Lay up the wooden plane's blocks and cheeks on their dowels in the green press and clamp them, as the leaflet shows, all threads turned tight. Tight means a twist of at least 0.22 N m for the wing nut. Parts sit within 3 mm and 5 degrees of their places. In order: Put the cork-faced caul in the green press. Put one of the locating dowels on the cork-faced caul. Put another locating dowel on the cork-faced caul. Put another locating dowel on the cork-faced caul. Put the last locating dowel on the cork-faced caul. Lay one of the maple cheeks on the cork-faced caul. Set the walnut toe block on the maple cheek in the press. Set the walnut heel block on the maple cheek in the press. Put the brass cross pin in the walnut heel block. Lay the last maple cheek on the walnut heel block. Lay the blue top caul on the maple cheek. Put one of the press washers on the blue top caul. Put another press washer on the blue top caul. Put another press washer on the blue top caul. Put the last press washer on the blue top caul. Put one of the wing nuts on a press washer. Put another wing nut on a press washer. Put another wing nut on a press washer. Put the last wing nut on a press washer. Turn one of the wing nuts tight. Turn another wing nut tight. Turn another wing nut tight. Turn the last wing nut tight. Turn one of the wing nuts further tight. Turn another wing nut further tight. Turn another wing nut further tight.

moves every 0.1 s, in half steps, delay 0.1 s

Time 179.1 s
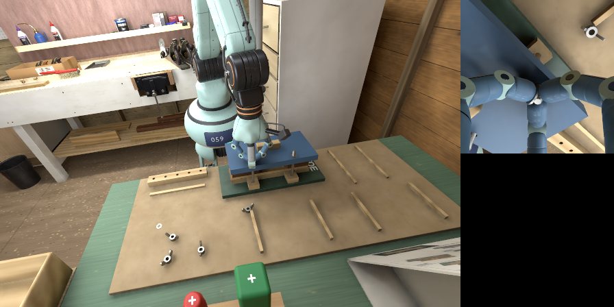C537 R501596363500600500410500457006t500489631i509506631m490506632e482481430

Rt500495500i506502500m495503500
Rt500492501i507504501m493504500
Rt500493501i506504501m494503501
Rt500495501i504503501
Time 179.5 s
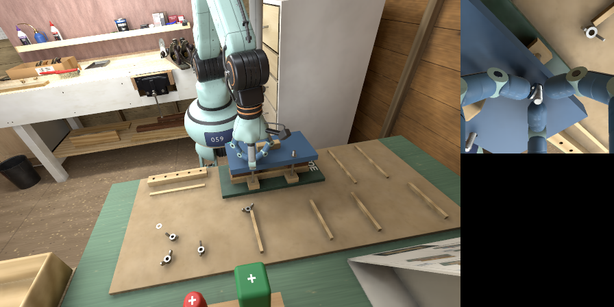C537 R501596363500600500410500457021t500481631i516509632m484509632e482481430

Rt500498501
Rt500499501
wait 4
R500502503
R499502508
R500500510
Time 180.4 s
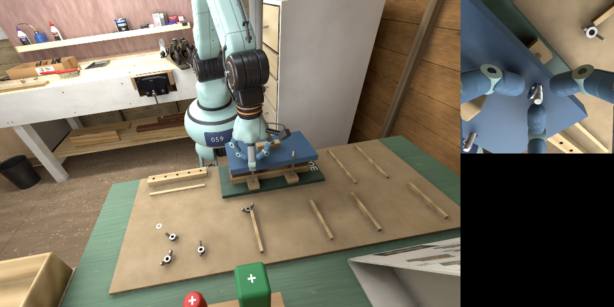C537 R501596364500600500410500457025t500479632i518510632m482510632e482481431

R505500509
R506500505
R505500504
R505500504
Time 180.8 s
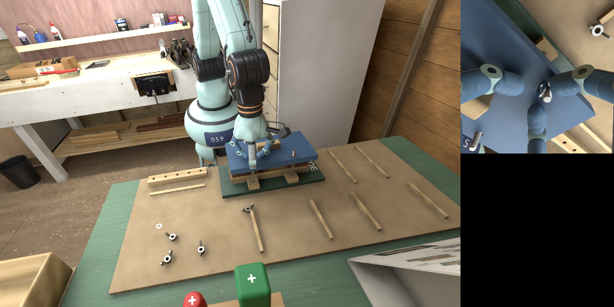C537 R502596365500600500410500457025t500479632i518510632m482510632e482480431

R507500502
R507500502
R506500505
R506500505
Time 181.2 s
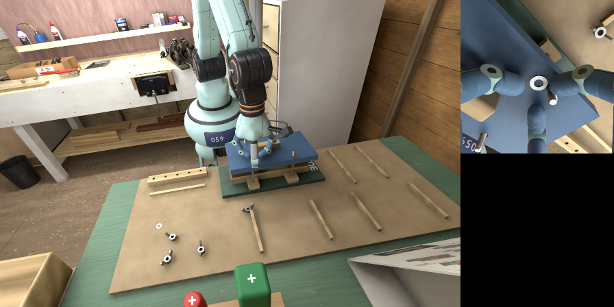C537 R504596366500600500410500457025t500479632i518510632m482510632e483480432

R505500504
R505496504
R504492502
R504486499
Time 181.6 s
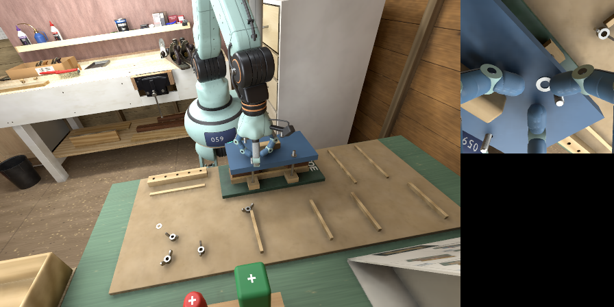C537 R505595367500600500410500457025t500479632i518510632m482510632e483480433

R505482496
R503488498
R500496497
hold
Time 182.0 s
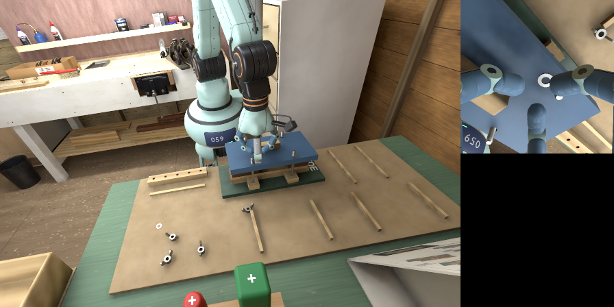C537 R505593366500600500410500457025t500479632i518510632m482510632e483479433

R500500500
R500500500
R495504494t500503499i497499499m503499499
R491510489500502500500t500502500i498499500m502499500
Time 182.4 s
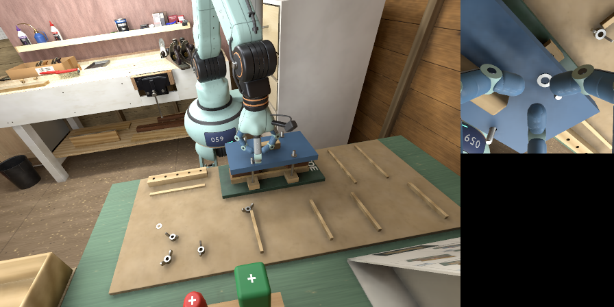C537 R505593366500600500410500457024t500480632i518510632m482510632e483480433

R493516491t500502499i498499499m502499499
R498518497500502500500t500499501i501500501m499500501
R500516500t500501499i498499499m502499499
R500512500t500503499i496498498m504498498
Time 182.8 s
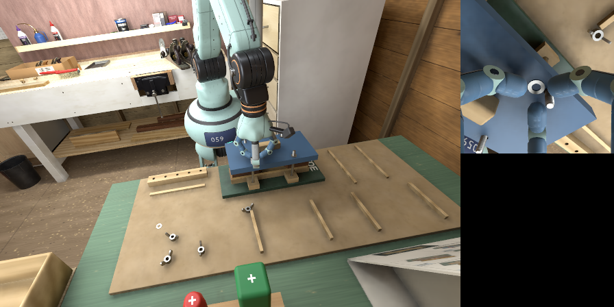C537 R504596365500600500409500459021t500481632i516509632m484509632e483481431

R498508501t500500501i500500501m500500501
hold
R500500500t500499501
Rt500504501i497498501m503498501
hold
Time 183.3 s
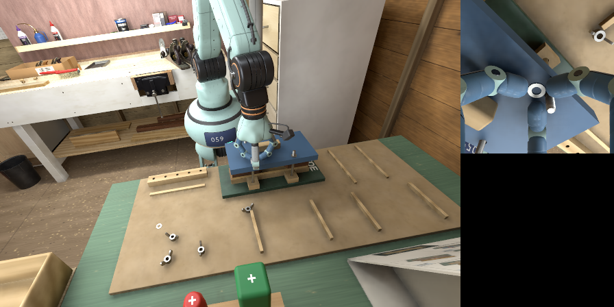C537 R504597365500600500409500459019t500482632i515509632m485509632e483481430

Rt500505500i496497500m504498500
Rt500505500i496497500m505498500
Rt500504500i496498500m504498500
Rt500499500i499500500m501500500
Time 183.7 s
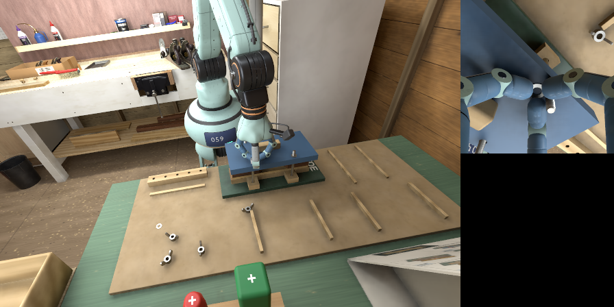C537 R504597365500600500409500459009t500488633i511506633m489507633e483481430

Rt500502498i496498497m503498497
Rt500503497i495497496m505497496
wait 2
R500496500
R500490500
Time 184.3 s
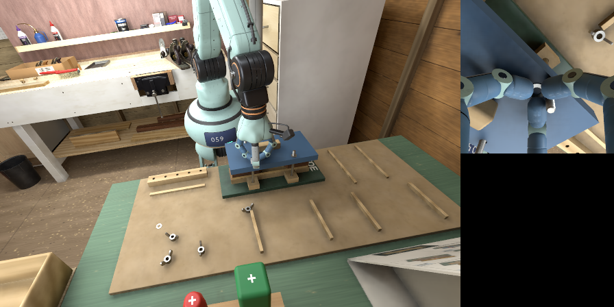C537 R504597365500600500409500459009t500487633i511506633m489506633e483481430

R500484500
R500480500
R499478498
R495478496
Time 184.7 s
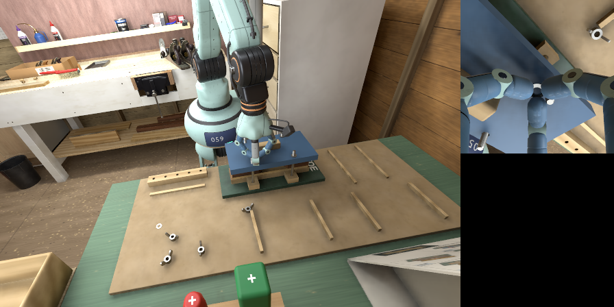C537 R504593365500600500409500459009t500487633i511506633m489506633e482480432

R486486495
R481496492
R487500493
hold
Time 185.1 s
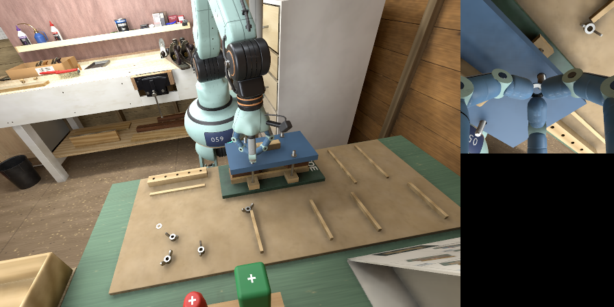C537 R501591363500600500409500459009t500487633i511506633m489506633e481479433

hold
hold
R500504500
R500506500
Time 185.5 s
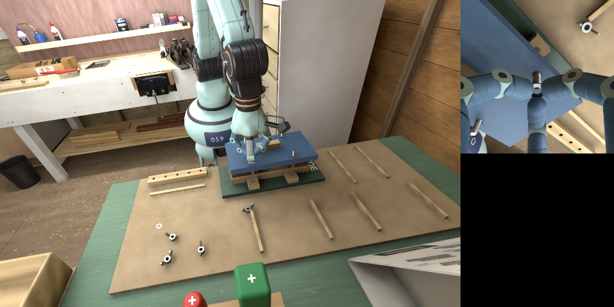C537 R501591363500600500409500459009t500487633i511506633m489506633e481480432

R501506502
R501506502
R500506500
R500506500
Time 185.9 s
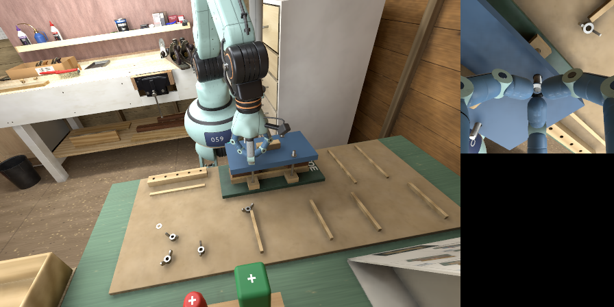C537 R501592363500600500409500459009t500487633i511506633m489506633e481480432

R500504500
hold
hold
R500506500
R500514500
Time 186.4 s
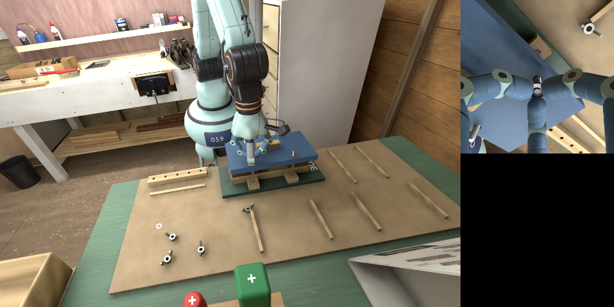C537 R501593363500600500409500459009t500487633i511506633m489506633e482480431

R500518500
R500516500
R500508500
hold
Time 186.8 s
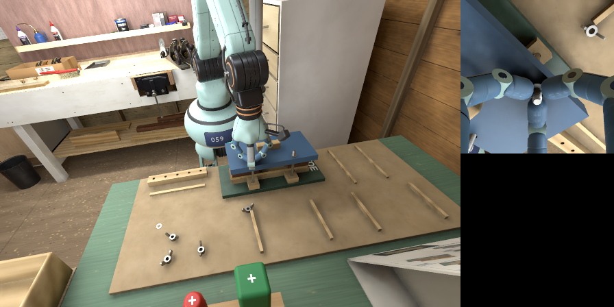C537 R501597363500600500409500459009t500487633i511506633m489506633e482481430

hold
Rt500502499i498498498m502498498
Rt500501500i499500500m501500500
Rt500498500i502501500m498501500
Rt500495500i504502500m496502500
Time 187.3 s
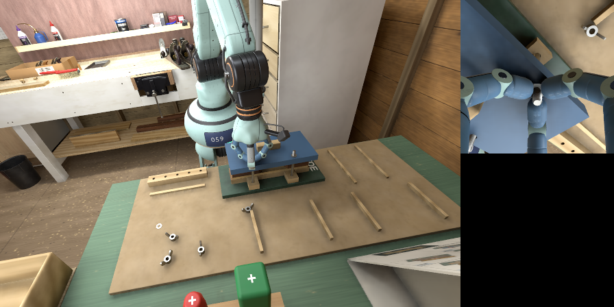C537 R501596363500600500409500459010t500487633i511506633m489506633e482481430

Rt500492500i507504500m493504500
hold
hold
hold
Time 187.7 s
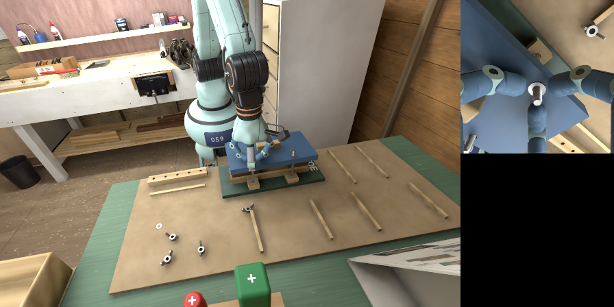C537 R501596363500600500409500459024t500480633i517510633m483510633e482481430

hold
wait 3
R500480500
R496458498
R478454492
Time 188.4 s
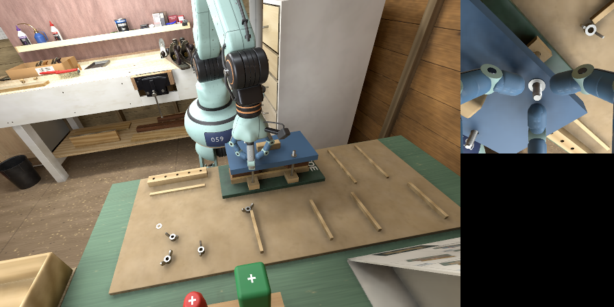C537 R501593363500600500409500459026t500479633i518510633m482510633e482481431

R458466485
R434492473
R416518467
R409530464
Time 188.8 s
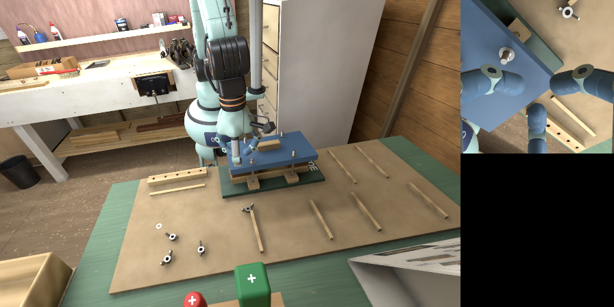C537 R490589359500600500409500459026t500479633i518510633m482510633e478479432

R407530466
R409530464498498501500
R409530464
R410530466
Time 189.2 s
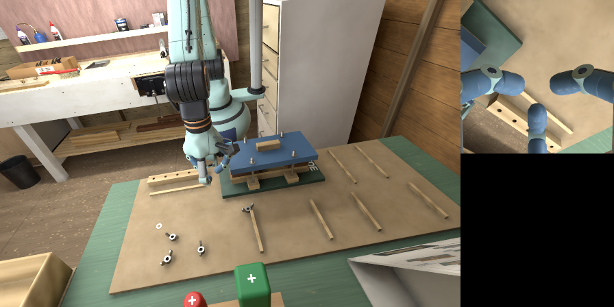C537 R470596351501600500409500458026t500479633i518510633m482510633e472484424

R409530467
R407530466
R409530464
R410534466
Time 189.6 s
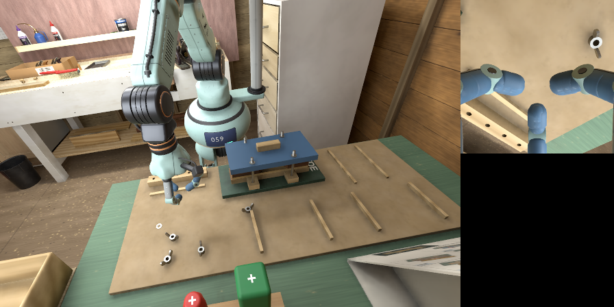C537 R447603343501600500409501458026t500479633i518510633m482510633e461493414

R416538467498498501500
R432552474
R456562483
R478560492
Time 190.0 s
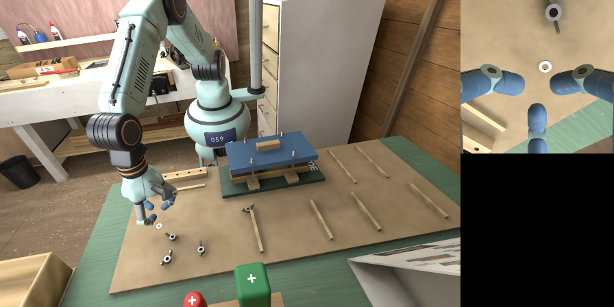C537 R433612337501600500410501457026t500479633i518510633m482510633e455501408

R495546496
R500524500
R501508502
hold
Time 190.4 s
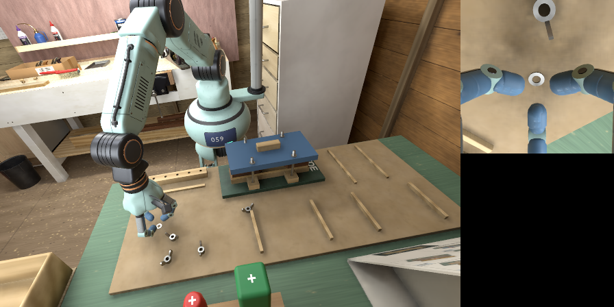C537 R432620337500600500410500457026t500479633i518510633m482510633e453507404

hold
R502508499
R502518499
R502520499
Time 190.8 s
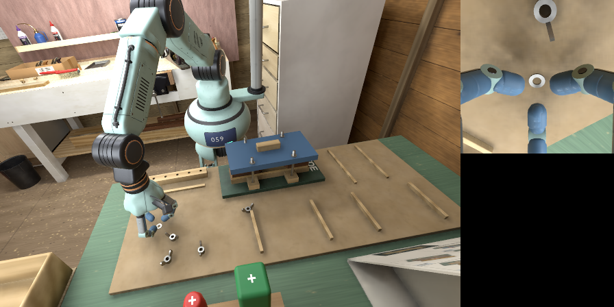C537 R432622337500600500410500457026t500479633i518510633m482510633e452508404

R501514502
R501510502
R500510500
hold
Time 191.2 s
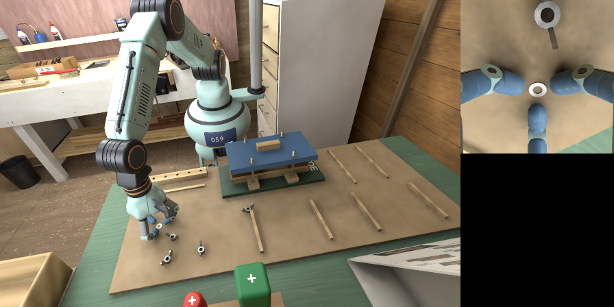C537 R432624337500600499410500457026t500479633i518510633m482510633e452509403

hold
Rt500506500i495498500m504498500
hold
Rm505498500
Rt500504500i495497500m504498500
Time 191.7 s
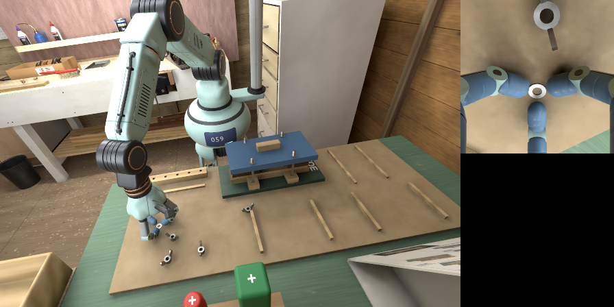C537 R432624336500600499410500457017t500484633i514509633m485509633e452509403

Rt500504500m504498500
Ri496497500m504497500
Rt500504500i496497500m504497500
Rt500504500i496497500m504497500
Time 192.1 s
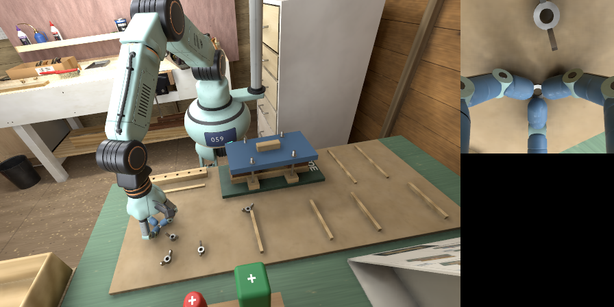C537 R432624336500600499410500457010t500488633i511506633m488507633e452509403

Rt500501498i497499498m503499498
Rt500503496i495497495m505497495
hold
Rm505497496
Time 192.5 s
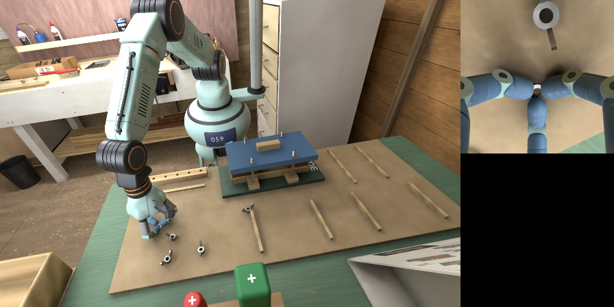C537 R432624336500600499410500457010t500487632i511506633m488507632e452509403

Rt500503498i495498497m505498497
hold
hold
R501494502
R501486502
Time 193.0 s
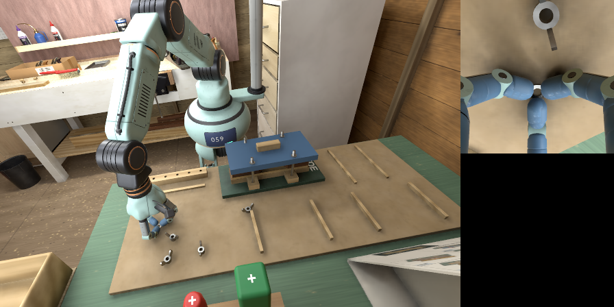C537 R432624337500600499410500457010t500487632i511506633m488507632e452509403

R500476500
R501466502
R509444508
R522428518
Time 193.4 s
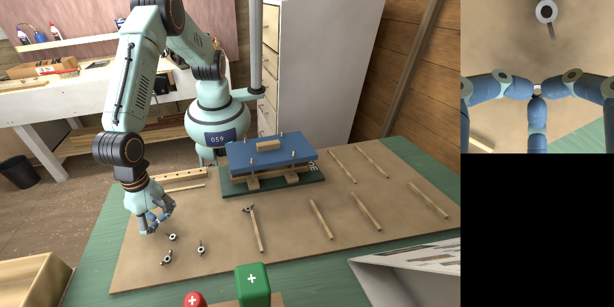C537 R433618337500600499410500457010t500487632i511506633m488507632e453506405

R548436539
R571456556
R582464563
R582468566
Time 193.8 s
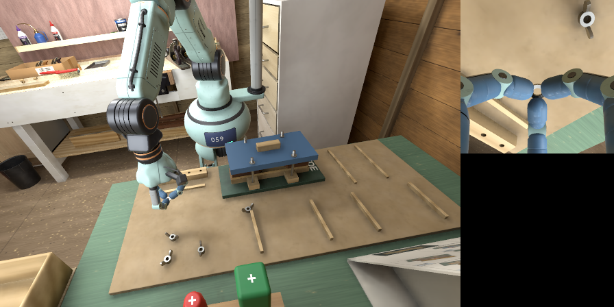C537 R446605348500600499410499457010t500488632i511506633m488507632e461490417

R583468567
R584468566
R584468566
R583468565
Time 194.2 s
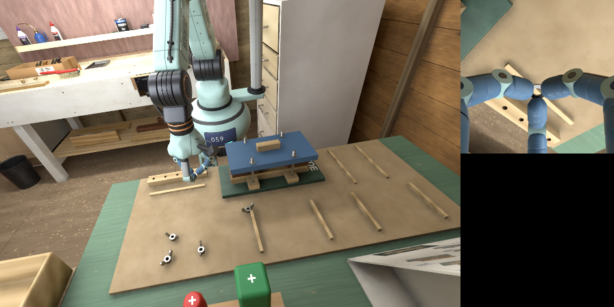C537 R465598363499600499410499457010t500488632i511506633m488507632e469480430

R583468565
R582468566
R582468566
R583468565
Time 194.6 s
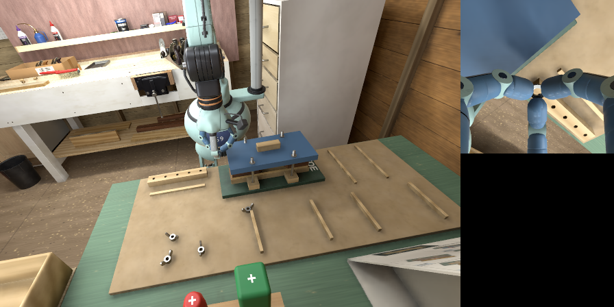C537 R482591377499600499410499457010t500488632i511506633m488507632e474473444

R578476561
R566486552
R547508534
R526524518
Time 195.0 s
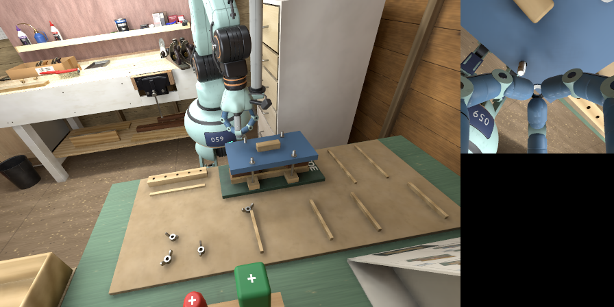C537 R496588388499600499410499457010t500488632i511506633m488507632e476470452

R511522507
R501508502502500499500
R500500500
hold
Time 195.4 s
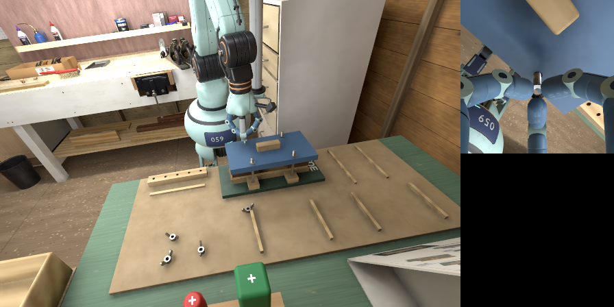C537 R498591389500600500410500457010t500488632i511506633m488507632e477471451

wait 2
R502502499
R502506499
R502508499
R500508500
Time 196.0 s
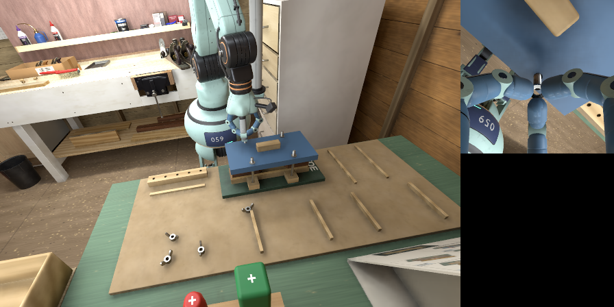C537 R498592389500600500410500457010t500488632i511506633m488507632e477471450

R500506500
R500506500
hold
hold
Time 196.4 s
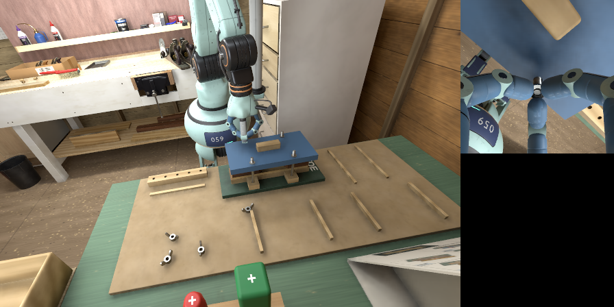C537 R498593389500600500410500457010t500488632i511506633m488507632e477471449

hold
R500506500
R500512500
R500516500
R500516500
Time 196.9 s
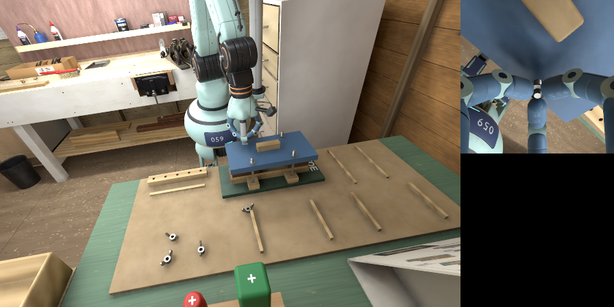C537 R498595389500600500410500457010t500488632i511506633m488507632e478472448

R500510500
hold
hold
Rt500502499i496498497m504498497
Rt500501500i498499499m501499499
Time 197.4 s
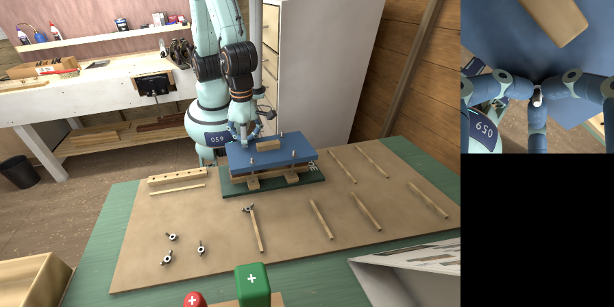C537 R498597389500600500410500457010t500488632i511506633m488507632e478472447

Rt500499500i501501500m499501500
Rt500497500i503502500m497502500
Rt500494500i505503500m495503500
Rt500493500i507504500m494503500
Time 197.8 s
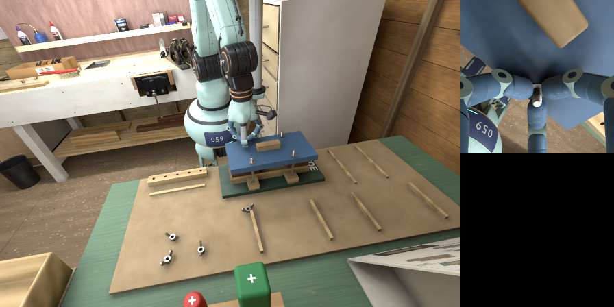C537 R498597389500600500410500457013t500486632i513507633m487508632e478472447

Ri505503500
Rt500497500
hold
hold
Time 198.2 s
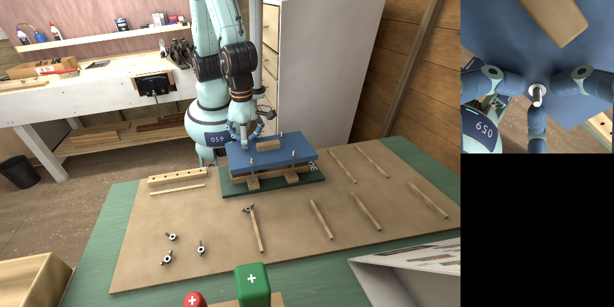C537 R498597389500600500410500457026t500479632i518510633m482510632e478472447

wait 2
R500478500
R499456496500502500500t500498500i502501500m498501500
R497456470500508500500
R495470435500518500500m499501500
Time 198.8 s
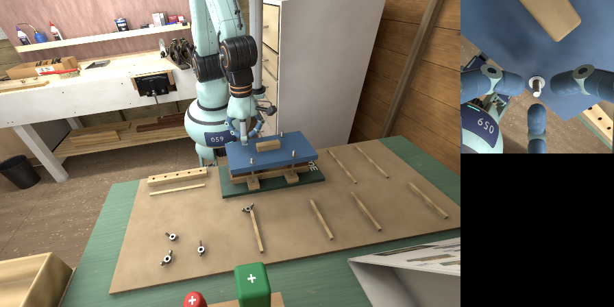C537 R498591388500600499409500458027t500478632i519511633m481511632e477471450

R496488410501524502500
R495498395501528502500
R495504392500530500500
R492504392499530498500
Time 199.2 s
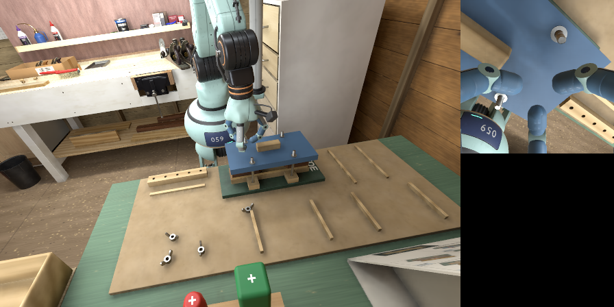C537 R497588371500600500404500473029t500477632i520511633m480511632e479475440

R492506392497530500500
R493512397498528501500
R496538420498522501500
R497562447497514500500
